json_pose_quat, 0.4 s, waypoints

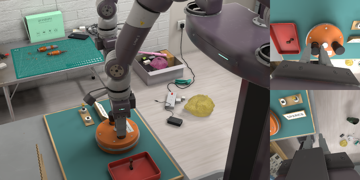R 391 -262 152, -1 0 -100, 1 -100 0, 26. L 460 17 93, 0 0 -100, -20 -98 0, 27. Base. Camera 717 758 755, -32 -77 -56, -92 39 -1
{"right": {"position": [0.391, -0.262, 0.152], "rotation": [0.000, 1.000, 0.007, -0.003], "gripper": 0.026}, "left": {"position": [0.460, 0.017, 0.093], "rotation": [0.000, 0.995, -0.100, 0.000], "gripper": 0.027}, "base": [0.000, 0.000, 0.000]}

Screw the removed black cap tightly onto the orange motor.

{"left": {"position": [0.459, 0.016, 0.093], "rotation": [0.000, 0.995, -0.096, 0.000], "gripper": 0.042}}
